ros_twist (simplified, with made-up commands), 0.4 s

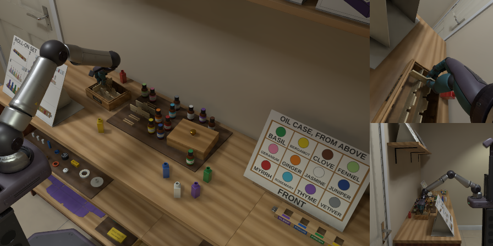R 683 203 74, 12 6 -99, 16 98 8, 0, tips 15 39 124, 23 53 125, 6 55 125, -11 43 56, -22 42 51. Base. Camera -330 -1042 1207, 60 43 -67, 59 -80 2

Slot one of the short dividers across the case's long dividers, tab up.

twist: {linear: {x: 0.002, y: 0.000, z: -0.022}, angular: {x: 0.00, y: 0.00, z: 0.00}}
gripper: {position: 0.000}
thumb: {thumb_x: 0.000, thumb_y: 0.000, thumb_z: 0.000}
index: {index_x: 0.000, index_y: 0.000, index_z: 0.000}
middle: {middle_x: 0.000, middle_y: 0.000, middle_z: 0.000}
ring: {ring_x: 0.000, ring_y: 0.000, ring_z: 0.000}
little: {little_x: 0.000, little_y: 0.000, little_z: 0.000}
cmd_vel: {linear: {x: 0.000, y: 0.000}, angular: {z: 0.000}}
